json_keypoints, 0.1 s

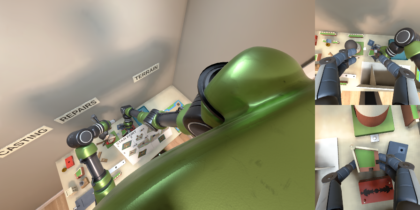R 474 27 850, 2 48 -87, 100 -4 0, 43, tips 0 -30 145, 12 30 146, -12 30 146. L 458 83 1146, 43 -1 -90, -2 -100 0, 52, tips 0 35 146, 12 -33 147, -12 -34 147. Base. Camera 85 -41 1809, 38 -31 -87, -62 -78 0
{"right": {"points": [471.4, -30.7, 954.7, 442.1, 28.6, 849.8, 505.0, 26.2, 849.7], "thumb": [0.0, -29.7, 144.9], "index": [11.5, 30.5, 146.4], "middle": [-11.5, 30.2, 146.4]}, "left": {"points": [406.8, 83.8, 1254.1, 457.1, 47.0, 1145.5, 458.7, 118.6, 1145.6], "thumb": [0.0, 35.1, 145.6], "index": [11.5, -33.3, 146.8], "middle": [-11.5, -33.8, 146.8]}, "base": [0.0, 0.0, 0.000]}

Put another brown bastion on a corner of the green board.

{"right": {"points": [471.4, -30.7, 954.9, 449.4, 28.3, 850.0, 497.7, 26.5, 849.9], "thumb": [0.0, -16.3, 141.7], "index": [11.5, 19.4, 144.4], "middle": [-11.5, 17.9, 144.0]}, "left": {"points": [406.9, 83.9, 1254.1, 457.2, 46.8, 1145.5, 458.8, 119.0, 1145.6], "thumb": [0.0, 35.6, 145.6], "index": [11.5, -33.7, 146.8], "middle": [-11.5, -34.2, 146.8]}, "base": [0.2, 0.0, 0.000]}
